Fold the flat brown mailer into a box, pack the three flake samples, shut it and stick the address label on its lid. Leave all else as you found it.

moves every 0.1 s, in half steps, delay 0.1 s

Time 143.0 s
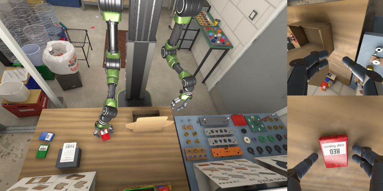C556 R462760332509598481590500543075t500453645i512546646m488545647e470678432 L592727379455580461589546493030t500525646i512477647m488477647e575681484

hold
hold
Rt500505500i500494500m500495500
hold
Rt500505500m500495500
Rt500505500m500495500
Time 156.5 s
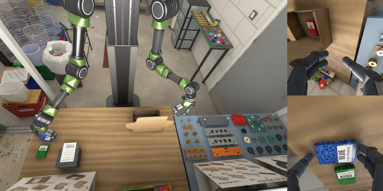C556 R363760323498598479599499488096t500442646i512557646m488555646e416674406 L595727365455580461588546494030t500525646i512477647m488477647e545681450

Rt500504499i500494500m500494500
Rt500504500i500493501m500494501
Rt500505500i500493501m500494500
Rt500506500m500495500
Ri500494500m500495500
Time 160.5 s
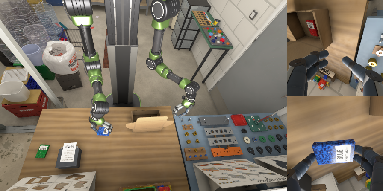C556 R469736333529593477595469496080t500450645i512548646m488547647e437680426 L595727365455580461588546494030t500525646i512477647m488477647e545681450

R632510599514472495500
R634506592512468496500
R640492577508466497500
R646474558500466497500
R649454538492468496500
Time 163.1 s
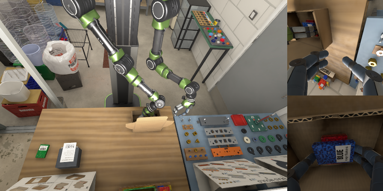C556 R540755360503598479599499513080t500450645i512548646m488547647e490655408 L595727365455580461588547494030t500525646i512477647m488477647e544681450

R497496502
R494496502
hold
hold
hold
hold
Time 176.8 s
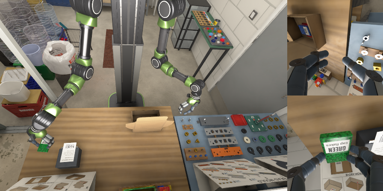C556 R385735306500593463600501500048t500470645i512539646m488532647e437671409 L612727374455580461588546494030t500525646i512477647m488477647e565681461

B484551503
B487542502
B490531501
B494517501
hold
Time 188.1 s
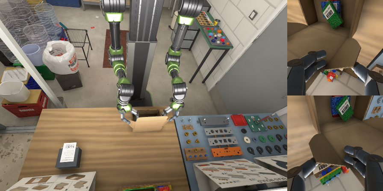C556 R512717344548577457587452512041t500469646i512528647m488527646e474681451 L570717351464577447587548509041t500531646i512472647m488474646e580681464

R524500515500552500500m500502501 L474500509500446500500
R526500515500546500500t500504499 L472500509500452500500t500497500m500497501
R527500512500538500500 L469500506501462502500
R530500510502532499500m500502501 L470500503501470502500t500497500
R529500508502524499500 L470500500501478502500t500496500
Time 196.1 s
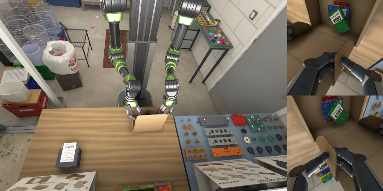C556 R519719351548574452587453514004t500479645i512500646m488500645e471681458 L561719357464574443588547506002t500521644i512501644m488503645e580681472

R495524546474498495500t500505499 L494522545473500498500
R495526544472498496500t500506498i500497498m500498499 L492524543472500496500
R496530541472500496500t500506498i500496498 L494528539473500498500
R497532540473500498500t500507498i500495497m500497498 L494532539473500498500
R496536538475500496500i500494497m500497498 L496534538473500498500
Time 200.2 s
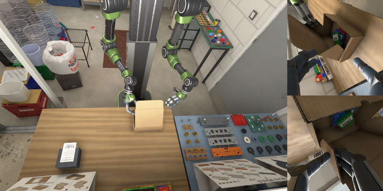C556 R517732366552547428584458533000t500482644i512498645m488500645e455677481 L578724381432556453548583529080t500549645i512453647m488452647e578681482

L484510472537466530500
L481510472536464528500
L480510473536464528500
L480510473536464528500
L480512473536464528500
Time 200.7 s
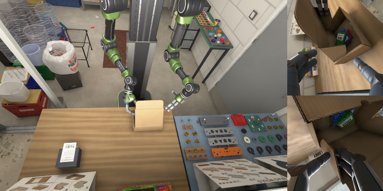C556 R517732366552547428584458533000t500482644i512498645m488500645e455677481 L575726375433555450519578559080t500549645i512453647m488452647e581681474

L480512470536462528500
L481510474534466525500
L488506484523478518500
hold
L499500498
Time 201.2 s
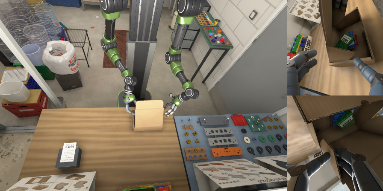C556 R517732366552547428584458533000t500482644i512498645m488500645e455677481 L572728370435555448495566575080t500549645i512453647m488452647e583681468

hold
hold
L493512490499500498500
L486524481
L478532474
L473532470
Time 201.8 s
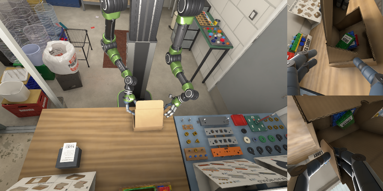C556 R517732366552547428584458533000t500482644i512498645m488500645e455677481 L570731368435555447494565575080t500549645i512453647m488452647e583681466

L468530471
L468530474
Rt500505499m500491495 L477530482
L487528492
L494520499
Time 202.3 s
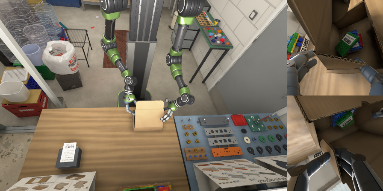C556 R517732366552547428584458533000t500482644i512498645m488500645e455677480 L565737362435555447494566575079t500549645i512453647m488452647e584680461

hold
L501510502
L501510502497500500500t500505500
Lt500506500
L501508502t500507500
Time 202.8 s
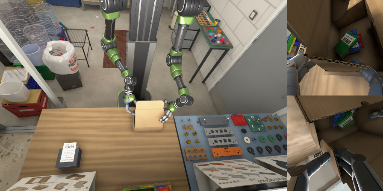C556 R517732366552547428584458533000t500482644i512498645m488500645e455677480 L564738362436556448494565576075t500545646i512453647m488452647e584680461

Li500520500m500520500
Li500519501m500519501
Li500518500m500519500
Li500514500m500514500
Li500518498m500518498
L502510503i500519497m500519497
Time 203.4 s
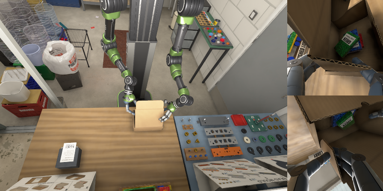C556 R517732366552547428584458533000t500482644i512498645m488500645e455677480 L564738362436556448494565576060t500547646i512470648m488470648e584680461

Ri500495498m500490495 Li500521495m500518496
Li500522493
Li500522493m500515496
Li500522492
hold
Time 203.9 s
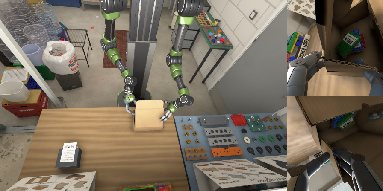C556 R517732367552547429584458533000t500481645i512497645m488500646e455677481 L564737361436555447493566575058t500551645i512477647m488476647e584680460

hold
R498496497t500503499i500498499m500494497
R492496496t500501500i500501500m500499500
R488496497t500498500i500502500m500501500
R488496497t500497500i500503500m500502499
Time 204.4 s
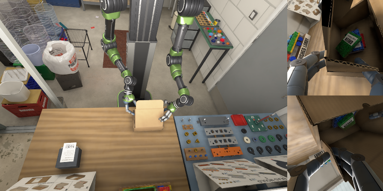C556 R516732366552547429584458533002t500481645i512498645m488502647e455677481 L564737361436555446493566575057t500552645i512478647m488477647e584680460

R488496497t500496500i500504500m500502499
R486496498t500492500i500513500m500510498 Li500501499
R489496498t500484501i500528500m500521498 Li500502499
R492494503t500477501i500538499m500532497
R493484520t500483500i500530500m500532497 Li500506498
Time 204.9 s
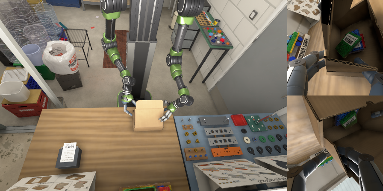C556 R513732366552547429584458533041t500465646i512523646m488523646e456676483 L564738361436555447494565575057t500550646i512476647m488476648e584680461

R492474539t500493500i500515500m500516500 Li500509498
R489466556t500501500i500503501m500503502 Li500511497
R484462559503500498500t500505500i500498501m500496502
R464462542520498490500t500505500
R444462519536498481500i500499500
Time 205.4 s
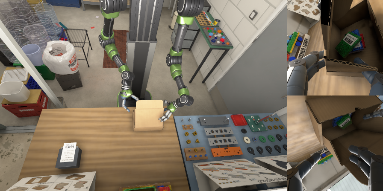C556 R510726375552549430584455532059t500461646i512537647m488538647e450672491 L564738361436555447494565575057t500551646i512476647m488476648e584680461

R440456500543504470500
R450450490544510465500
R469448486542518463500
R485448484540526463500
R499448486536536465500
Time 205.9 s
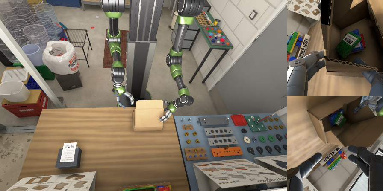C556 R500717374559555441572431507057t500462646i512537647m488537647e465674493 L564738361436555447494565575057t500551645i512477647m488476648e584680461

R508448484535542466500
R512448483532544469500
R517450482532546469500
R520452483532546469500
R525454484532546469500
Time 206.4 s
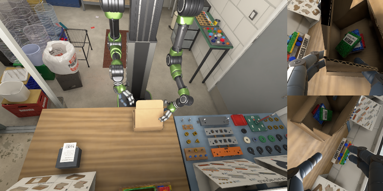C556 R502706370552556436550419470057t500462646i512537647m488537647e467677484 L564738361436555447494565575057t500551645i512477647m488476648e584680461

R532458486532544469500
R540462487533542468500
R554468489534540465500
R568476491536536461500
R588488497536532458500
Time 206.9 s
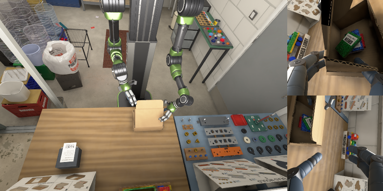C556 R511699367547559435517421440057t500462646i512537647m488537647e468680472 L564738361436555447494565575057t500551645i512477647m488476648e584680461

R600498500536528455500
R610504503535524454500
R615506504536524451500
R616508505536524451500
R611506504532522453500
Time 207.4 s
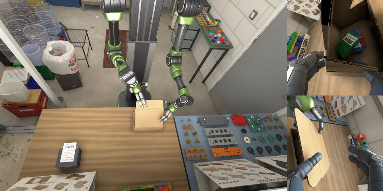C556 R533700367554559440480440423057t500462646i512537647m488537647e469681464 L564738361436555447494565575057t500551645i512477647m488476648e584680461

R581504504524516465500
hold
hold
hold
hold
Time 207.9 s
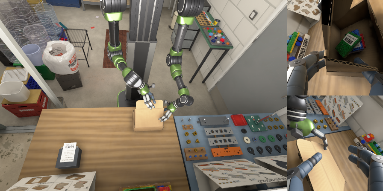C556 R543700368559557442466452419057t500462646i512537647m488537647e469681462 L564738361436555447494565575057t500551645i512477647m488476648e584680461

hold
R528516511508500501500
R552532523517498502500
R550538533520498503500
R529536536517498502500 Li500503500
R508532534511500502500 Li500505499
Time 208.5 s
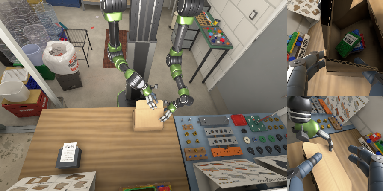C556 R549705371558562447467459415057t500463646i512537647m488537647e470681459 L564738361436555447494565575057t500551645i512477647m488476647e584680461

R500534530508500501500t500499500 Li500507499
R498536524508500501500 Li500509498
R499542518511500502500t500496500 Li500511497
R498548514511500502500t500495500 Li500512497
R499552508510500503500t500493501
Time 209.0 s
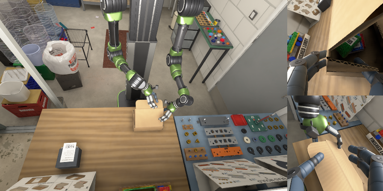C556 R550712376558566452467465412053t500467645i512537647m488537647e469681461 L564738361436555447494565575057t500551646i512477647m488477647e584680461

R500552500t500492501
R500548493t500491501
R501544484496498501500t500491501
R502540479490500500500t500493501
R504536475493500500500
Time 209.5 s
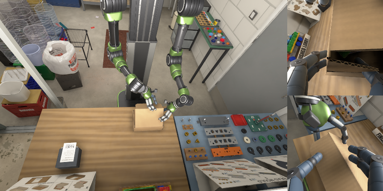C556 R550721375558567454468467411059t500461646i512537647m488537647e470681460 L564738361436555447494566575057t500551645i512478647m488477647e584680461

R504530472498500501500
R503526470507500502500t500499500
R504522472510500503500t500501500
Rt500503500
R501506492t500504500
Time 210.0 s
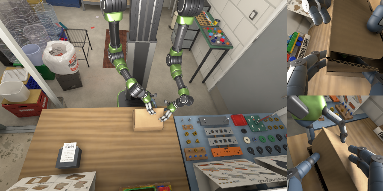C556 R550726370558568456468469410062t500457646i512537647m488537647e473681455 L564738361436555447494566575057t500551645i512478647m488477647e584680461

R500492510492502499500t500505500
R498482524482502499500
R496482525t500505499
R498486517487500500500t500505499 Li500502499
R499494506494500499500t500506499i500496500m500496500 Li500503499
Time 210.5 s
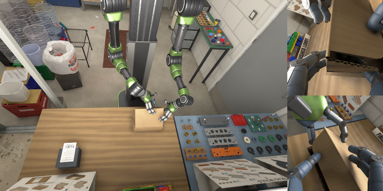C556 R550725373558565451467464413060t500460646i512537647m488537647e470681460 L564738361436555446493566575057t500551645i512477647m488477647e584680461

Rt500507499i500494499m500494499 Li500504498
Rt500507499i500493499m500493499 Li500507497
Rt500509499i500493499m500492499 Li500509497
Li500511497
Rt500505500
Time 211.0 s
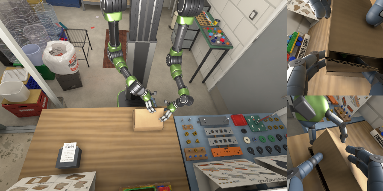C556 R550724373558564450467463413050t500465645i512530646m488534646e470681461 L564738361436555447494566575057t500551646i512477646m488476647e584680461

Rm500494500
Rt500501501i500501501m500495500
Rt500500501i500502501m500496500 Lt500499500i500490500m500490500
Lt500499500i500478502m500477502
Rt500499500m500497500 Lt500501500i500476502m500476502
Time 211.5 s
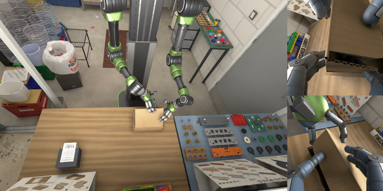C556 R550724373558564450467462413048t500467645i512529646m488534647e470681461 L564738362436556447494565576060t500547646i512470647m488469648e584680461

Ri500501500 Lt500504500i500476500m500476500
Li500478498m500479498
Ri500501500 Li500486498m500488498
Li500494499m500495499
hold
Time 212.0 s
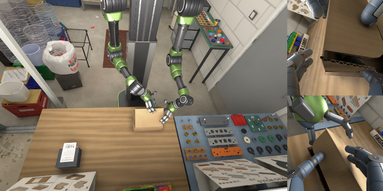C556 R550724373558564450467462413049t500466645i512530646m488534647e470681461 L564738362436556448494565576086t500546646i512442647m488443648e584680461

Lm500501500
hold
Lm500501500
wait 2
Rt500499500 L502500506
L504492509
L518480521
L535468534496500501500
L538468537487502500500
L530478533480502497500
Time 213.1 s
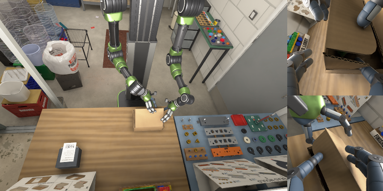C556 R550724373558564450467463413050t500464645i512530646m488533647e470681461 L567735365436555447494566575091t500551646i512442647m488443648e583681466

L517494520483502498500
L508508511
L502516503
L501520502497500500500
hold
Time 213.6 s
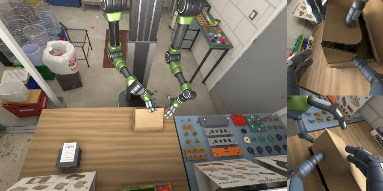C556 R550724373558564450468463413050t500464645i512530646m488534647e470681461 L570734369435551443496572569087t500547646i512442647m488443648e582681469

L500514497
hold
hold
R502512493506502501500
R503522490508502501500
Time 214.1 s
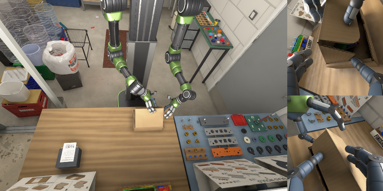C556 R550724373558565451467463413051t500464645i512530646m488533647e470681460 L570735369435551443495572570084t500543645i512442647m488443648e582681469

R503532488
R502536489503502500500
R501538494494502499500
R500538500489502498500
R501536504487500500500
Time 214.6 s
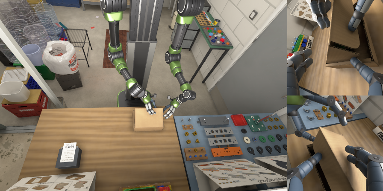C556 R550730372558565450467463413052t500463645i512530646m488534647e470681459 L570735369435551443495572569083t500543645i512442647m488443648e582681469

R500536507487500500500
R498536511490500500500
R497538512493502500500
R496540515
R495540516506502501500 L500508497
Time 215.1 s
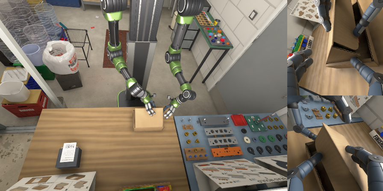C556 R551733373558559444467455417058t500463645i512532647m488545647e468681462 L570735369435551443496572569083t500543645i512442647m488443648e582681469

R493530518521502502500t500503500i500498500m500485500 L500502503
R494522515541502504500t500506499i500493499m500480499 L503496510
R492518513555502506500t500511498i500487498m500474498 L503490518500502500500
R491516512562502506500t500513498i500486498m500471498 L508484524500504497500
R492522513561502504500t500512498i500487498m500471498 L527484520496512491500
